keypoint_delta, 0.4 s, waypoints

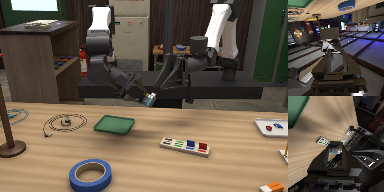R -8 343 807, 81 59 2, 53 -75 40, 39. L 54 306 806, -83 5 -56, 56 -5 -83, 34. Camera 484, 0 39 92, 100 0 0

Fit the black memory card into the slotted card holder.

R500500500505493504495508496 L486517490500498500500497500
